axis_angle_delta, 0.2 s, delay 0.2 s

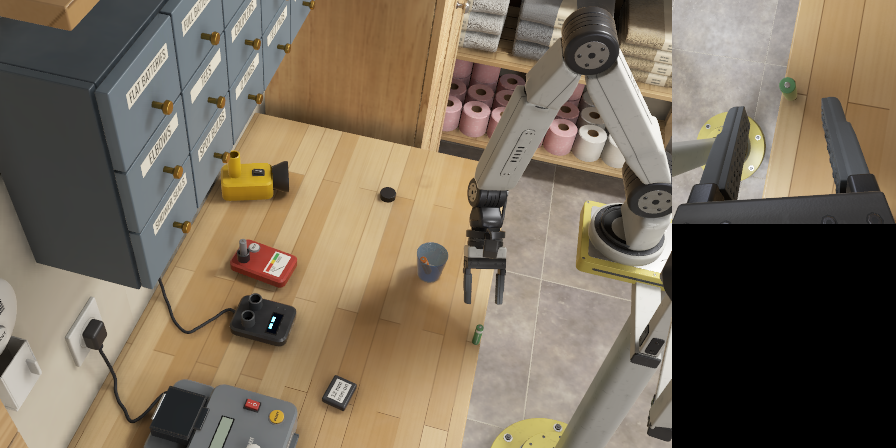R 338 165 96, -20 68 -71, 96 28 0, 45. Camera 414 1039 1190, 15 -65 -74, -96 -27 4

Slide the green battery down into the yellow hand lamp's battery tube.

position: -0.4 2.0 -3.2; rotation: -0.02 0.05 -1.00 0.7; gripper: 3.8
